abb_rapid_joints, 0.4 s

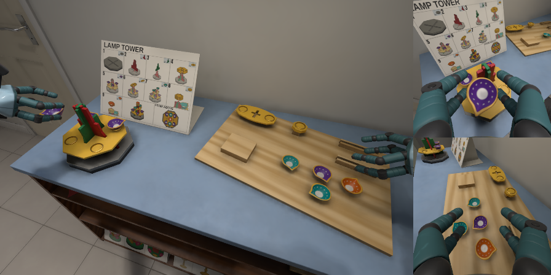R joints 2 47 27 100 92 -86 39, 487 -385 960, 53 62 -58, 77 -64 0, 63, tips 19 -40 131, 19 40 131, -19 40 131, -19 -40 131. L joints 52 72 -36 63 121 -73 25, 576 468 1013, 58 -59 -57, -72 -70 0, 48, tips 19 32 131, 19 -32 131, -19 -32 131, -19 32 131. Torso joints 650. Base. Head 3 45. Camera 134 5 1353, 70 4 -71, 5 -100 0
T_ROB_R: MoveAbsJ [2.2,46.7,27.2,99.5,92.1,-86.3,38.5], vmax, fine, tool0;
T_ROB_R: g_MoveTo 63.2;
T_ROB_R: Set_thumb [18.6,-39.8,131.1];
T_ROB_R: Set_index [18.6,39.6,131.2];
T_ROB_R: Set_middle [-18.6,40.0,130.8];
T_ROB_R: Set_ring [-18.6,-39.8,131.2];
T_ROB_L: MoveAbsJ [52.3,71.6,-36.1,63.1,120.9,-73.1,25.3], vmax, fine, tool0;
T_ROB_L: g_MoveTo 47.8;
T_ROB_L: Set_thumb [18.6,32.0,131.3];
T_ROB_L: Set_index [18.6,-32.0,130.8];
T_ROB_L: Set_middle [-18.6,-31.6,131.2];
T_ROB_L: Set_ring [-18.6,31.7,131.1];
Set_torso [650.0];
Set_base [0.0,0.0,0.0];
Set_head [3.0,45.0];

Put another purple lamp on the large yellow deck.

T_ROB_R: g_MoveTo 63.3;
T_ROB_R: Set_thumb [18.6,-39.7,131.1];
T_ROB_R: Set_index [18.6,39.7,131.1];
T_ROB_R: Set_middle [-18.6,40.3,130.8];
T_ROB_L: MoveAbsJ [44.5,68.3,-36.0,57.2,123.2,-69.2,15.8], vmax, fine, tool0;
T_ROB_L: g_MoveTo 47.7;
T_ROB_L: Set_index [18.6,-32.3,130.8];
T_ROB_L: Set_middle [-18.6,-29.8,131.1];
T_ROB_L: Set_ring [-18.6,29.4,130.9];
